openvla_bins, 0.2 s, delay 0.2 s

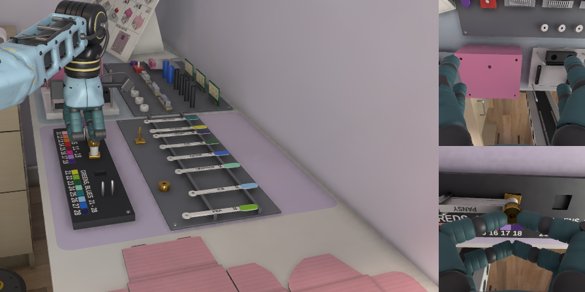R -248 -3 886, -10 91 41, 41 41 -81, 8, tips 19 -12 109, 19 13 109, -19 6 108, -19 -6 108. L -273 -400 1240, -8 90 43, 38 42 -82, 112, tips 19 66 131, 19 -66 131, -19 -66 131, -19 66 131. Base. Camera 1216, 8 -90 -43

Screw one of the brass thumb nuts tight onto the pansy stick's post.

128 128 128 129 119 125 0 128 128 128 128 128 128 128 128 128 128 128 128 128 128 128 128 128 128 255 128 128 128 128 128 128 128 128 128 128 128 128 128 128 128
